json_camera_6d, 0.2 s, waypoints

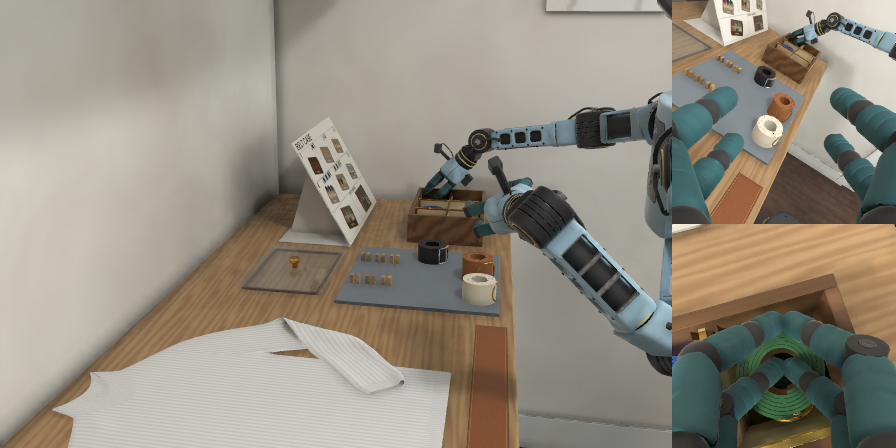R 275 -85 2117, -57 64 51, 46 -26 85, 0, tips 19 -7 130, 19 6 130, -19 6 131, -19 -6 131. L 270 -32 1250, -7 -10 99, 90 -44 2, 59, tips 19 38 131, 19 -38 131, -19 -38 131, -19 38 131. Base. Camera 629, 0 -95 -30
{"right": {"position": [0.275, -0.085, 2.117], "rotation": [-0.677, -0.721, 0.151, 0.462, -0.256, 0.849], "gripper": 0.000, "thumb": [0.019, -0.007, 0.130], "index": [0.019, 0.006, 0.130], "middle": [-0.019, 0.006, 0.131], "ring": [-0.019, -0.006, 0.131]}, "left": {"position": [0.270, -0.032, 1.250], "rotation": [-0.431, -0.894, -0.123, 0.899, -0.436, 0.023], "gripper": 0.059, "thumb": [0.019, 0.038, 0.131], "index": [0.019, -0.038, 0.131], "middle": [-0.019, -0.038, 0.131], "ring": [-0.019, 0.038, 0.131]}, "base": [0.000, 0.000, 0.000]}

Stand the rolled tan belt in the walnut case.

{"right": {"position": [0.275, -0.099, 2.113], "rotation": [-0.677, -0.720, 0.151, 0.462, -0.257, 0.849], "gripper": 0.000, "thumb": [0.019, -0.005, 0.130], "index": [0.019, 0.001, 0.129], "middle": [-0.019, 0.001, 0.129], "ring": [-0.019, -0.001, 0.129]}, "left": {"position": [0.270, -0.032, 1.250], "rotation": [-0.430, -0.894, -0.126, 0.900, -0.436, 0.021], "gripper": 0.060, "thumb": [0.019, 0.037, 0.131], "index": [0.019, -0.038, 0.131], "middle": [-0.019, -0.038, 0.131], "ring": [-0.019, 0.038, 0.131]}, "base": [0.000, 0.000, 0.000]}
